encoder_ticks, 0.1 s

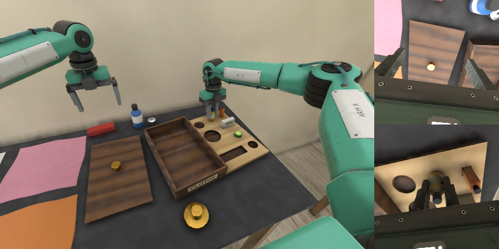R joints 98 43 -108 73 -77 87 -158, 683 -354 55, -13 0 -99, 10 -100 -1, 24. L joints 102 19 -90 71 99 -97 53, 688 80 207, 0 0 -100, 0 -100 0, 110. Torso joints 527. Base. Head -20 40. Camera 136 -30 527, 71 -26 -65, -35 -94 0
3166,2536,821,2876,1170,3036,253,24,3210,2264,1024,2859,3180,940,2650,110,527,0,0,2048,1818,2505

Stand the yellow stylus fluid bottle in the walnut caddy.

3163,2537,821,2878,1169,3033,254,21,3210,2264,1024,2859,3180,940,2650,110,527,0,0,2048,1819,2506
